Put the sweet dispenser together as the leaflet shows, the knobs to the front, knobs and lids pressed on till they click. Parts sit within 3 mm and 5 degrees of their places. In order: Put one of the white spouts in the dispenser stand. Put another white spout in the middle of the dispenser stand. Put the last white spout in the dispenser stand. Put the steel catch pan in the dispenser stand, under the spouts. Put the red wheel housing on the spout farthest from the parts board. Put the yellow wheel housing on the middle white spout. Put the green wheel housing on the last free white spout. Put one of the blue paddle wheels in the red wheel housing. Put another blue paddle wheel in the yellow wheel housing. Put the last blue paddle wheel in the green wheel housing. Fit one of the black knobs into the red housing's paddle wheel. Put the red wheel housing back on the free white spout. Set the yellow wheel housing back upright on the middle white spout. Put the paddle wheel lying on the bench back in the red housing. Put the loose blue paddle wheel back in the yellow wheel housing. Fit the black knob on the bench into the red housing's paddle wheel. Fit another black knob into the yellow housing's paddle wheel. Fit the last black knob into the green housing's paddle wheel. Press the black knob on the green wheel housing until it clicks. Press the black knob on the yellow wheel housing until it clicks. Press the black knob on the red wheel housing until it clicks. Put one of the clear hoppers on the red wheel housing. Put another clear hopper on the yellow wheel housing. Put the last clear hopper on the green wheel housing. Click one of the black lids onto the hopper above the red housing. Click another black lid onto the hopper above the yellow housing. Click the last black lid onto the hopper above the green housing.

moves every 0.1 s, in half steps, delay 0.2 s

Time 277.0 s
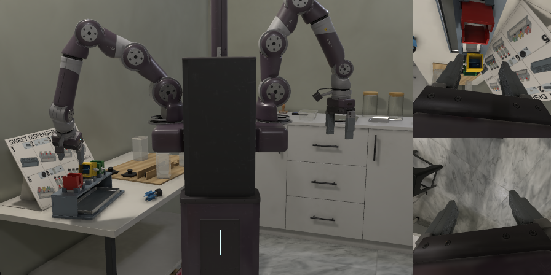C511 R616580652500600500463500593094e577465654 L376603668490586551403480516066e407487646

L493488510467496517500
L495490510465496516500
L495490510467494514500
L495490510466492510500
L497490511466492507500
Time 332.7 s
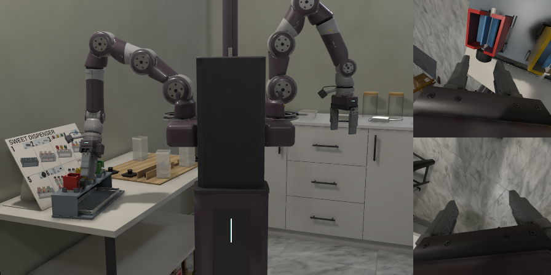C511 R625580674500600500463500593094e587465677 L392616663494589455516545588046e409494689

L509476522503490506500
hold
hold
hold
L508486523503488509500
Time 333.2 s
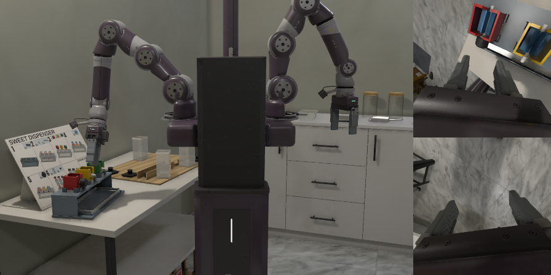C511 R626580675500600500463500593094e587465677 L394608669493589456506545589046e414488692

L517472544505476517500
L521470555506470521500
L521476555508468520500
L518482549509468519500
L517484547511468520500
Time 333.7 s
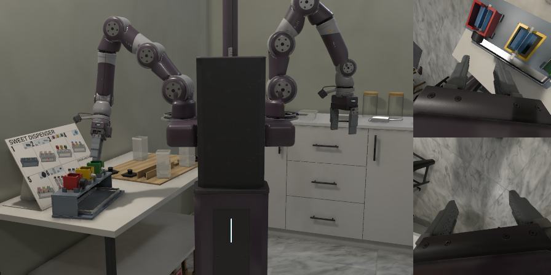C511 R626580675500600500463500593094e587465677 L397603677490590457486541590046e421483698

L517486547511468520500
L517488544511470517500
L517490544511470517500
L515490543511470517500
L515492543512468516500
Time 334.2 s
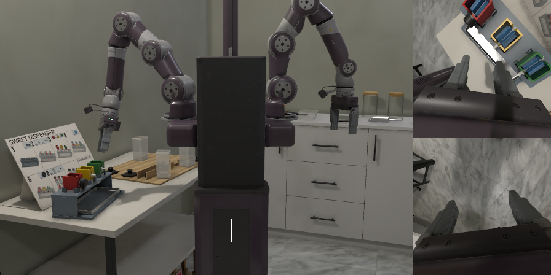C511 R626580675500600500463500593094e587465677 L401599690485591462454528584046e428480704

L514492542515468516500
L514494542514470515500
L513494540514470515500
L514496539514470515500
L514496539515468513500
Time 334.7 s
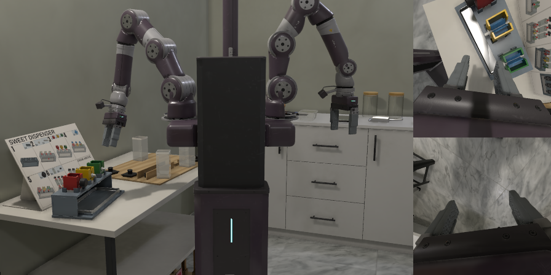C511 R626580675500600500463500593094e587465677 L405597701481592467429510569046e434478709

L513496540515468513500
L513496540515468513500
L514496539517470512500
L514498539517470512500
L514498539518468511500
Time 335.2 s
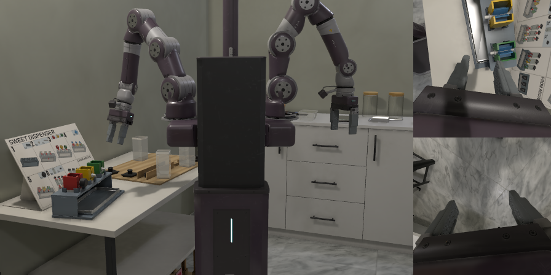C511 R626580675500600500463500593094e587465677 L408596711477593473412491546046e440477712

L513498540518468511500
L514500539517468509500
L514500542518470508500
L514500542518470508500e511500512
L513500540520468506500e509500513
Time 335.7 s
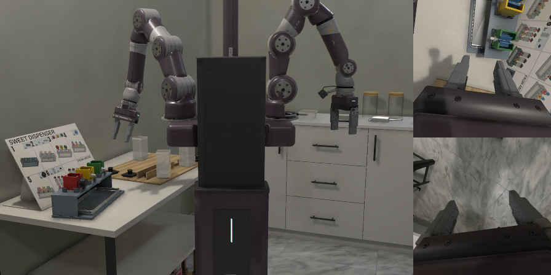C511 R626580675500600500463500593094e587465677 L412596722474594480404477516046e444477715

L514502542520468506500e511500512
L514502542518468505500e511502512
L514502542518468505500
L514502542520468504500
L514504542520470504500
